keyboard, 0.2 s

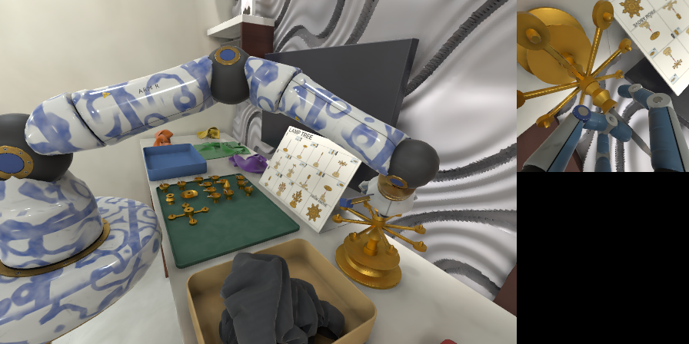R 314 288 492, 33 69 65, 31 -73 61, 48, tips 0 28 103, 29 17 147, -29 17 147. Base. Camera 1255, 1 39 92, 100 -4 0

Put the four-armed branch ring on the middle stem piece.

> a9 r5 s17
